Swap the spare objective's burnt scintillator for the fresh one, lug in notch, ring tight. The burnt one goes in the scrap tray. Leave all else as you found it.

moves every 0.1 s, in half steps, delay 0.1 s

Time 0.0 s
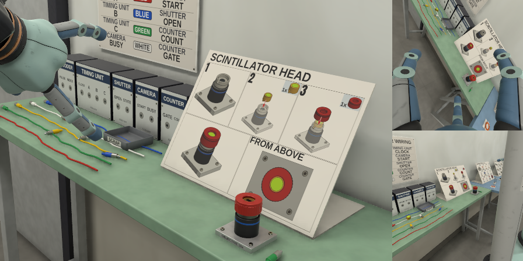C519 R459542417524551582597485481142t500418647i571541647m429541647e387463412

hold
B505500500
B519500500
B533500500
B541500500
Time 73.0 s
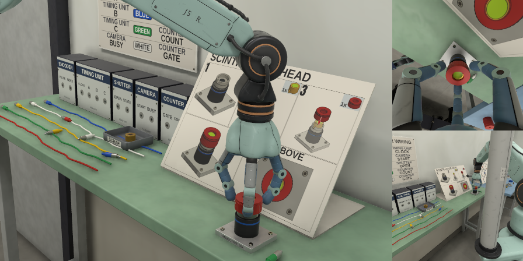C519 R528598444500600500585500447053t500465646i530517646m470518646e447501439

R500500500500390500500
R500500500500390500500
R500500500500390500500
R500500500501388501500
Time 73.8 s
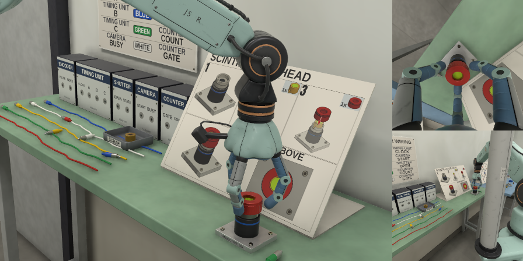C519 R528598444500600500547500589053t500465646i530517646m470518646e447501439

R500500500500388500500
R500500500500390500500
R500500500500392500500
R500500500500392500500
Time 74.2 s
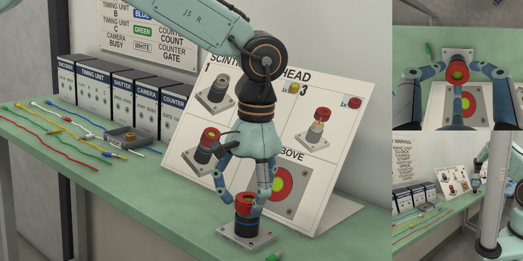C519 R528598444500600500466500594053t500465646i530517646m470518646e447501439

R500500500500400500500
R500500500500440500500
R500500500500478500500
hold
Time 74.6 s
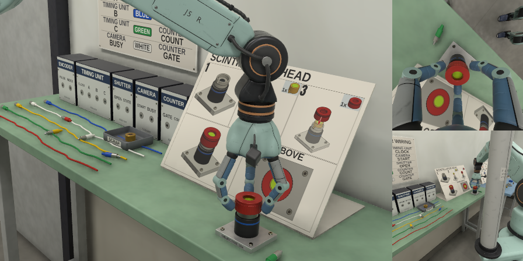C519 R528598444500600500420500560053t500465646i530517646m470518646e447501439

hold
Rt500504500i496498500m504498500
R500500500500502500500
R500500500500504500500t500504500i496498500m504498500
R500500500500506500500t500504500i496498500m504498500
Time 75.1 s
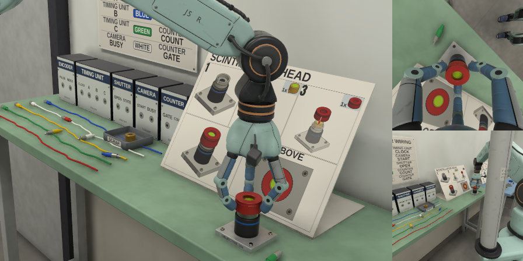C519 R528598444500600500420500560047t500469646i527516646m473516646e447501439

R500500500500514500500t500504500i496498500m504498500
R500500500500526500500t500499500i496498500m504497500
R500500500500552500500t500503499i496498499m504497499
R500500500500576500500t500510496i488493495m511492495
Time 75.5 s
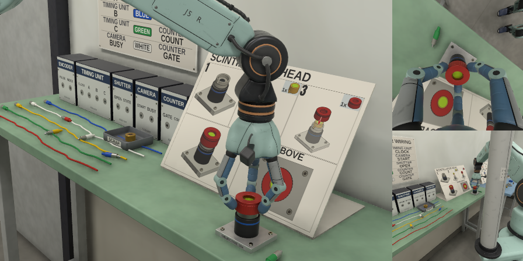C519 R528598444500600500431500572043t500470647i525514647m475515647e447501439

R500500500500594500500t500517494i481490491m518488491
R500500500500604500500t500517494i480489490m520487490
R500500500500610500500t500516494
R500500500500610500500
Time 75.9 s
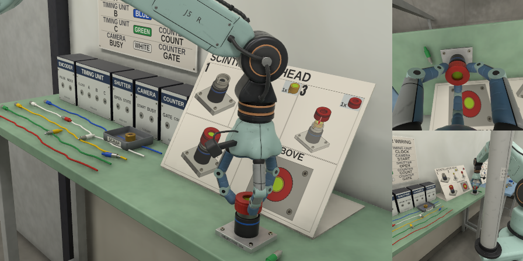C519 R528598444500600500496500600040t500472646i524514646m476515646e447501439

R500500500500610500500
R500500500500612500500
R500500500500612500500
R500500500500610500500
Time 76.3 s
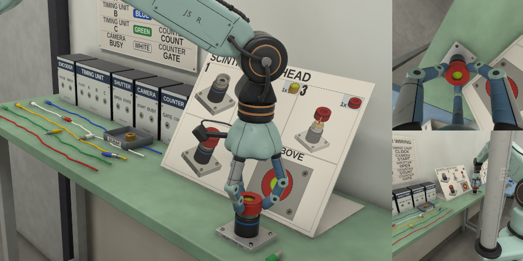C519 R528598444500600500571500570040t500472646i524514646m476515646e447501439

R500500500500610500500
R500500500500610500500
R500500500500608500500
R500500500500610500500
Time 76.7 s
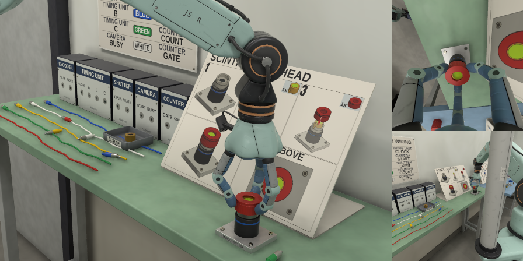C519 R528598444500600500600500495040t500472646i524514646m476515646e447502439

R499500501500610500500
R499500501500610500500
R500500500500612500500
R500500500499612499500
